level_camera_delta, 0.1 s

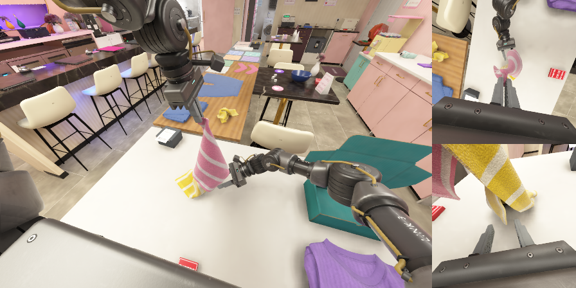R 17 618 363, -86 50 -14, -16 0 99, 44. L -50 237 346, 22 97 13, -25 18 -95, 5. Base. Head 15 45. Camera 673, 0 71 71, 100 0 0

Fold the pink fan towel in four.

R475515496500500500500 L500500500500500500502 B500500500
